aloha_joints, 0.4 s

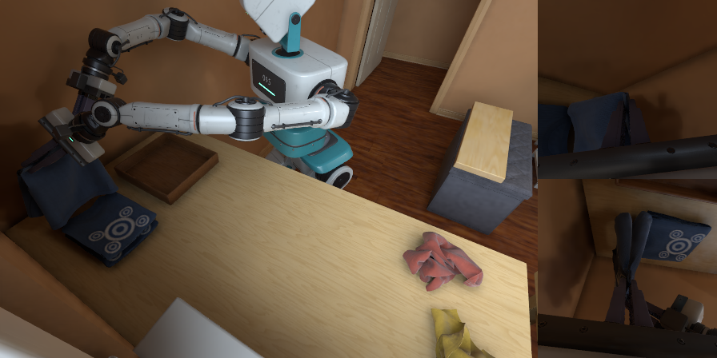R joints 116 20 -106 64 -77 51 17, 720 -61 245, 63 34 -70, -47 88 0, 7. L joints 103 4 -103 40 -96 34 -85, 824 6 236, 83 -31 -46, 27 -50 82, 8. Torso joints 204. Base. Camera 593 734 690, -37 -60 -71, -85 53 0
[1.804, 0.064, -1.790, 0.693, -1.683, 0.587, -1.481, 0.06, 2.021, 0.352, -1.853, 1.112, -1.351, 0.884, 0.295, 0.06, 0.204, 0.000, 0.000, 0.000]

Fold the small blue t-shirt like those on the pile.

[1.820, 0.171, -1.756, 0.792, -1.608, 0.665, -1.608, 0.06, 2.039, 0.308, -1.874, 1.164, -1.388, 0.876, 0.405, 0.06, 0.204, 0.000, 0.000, 0.000]
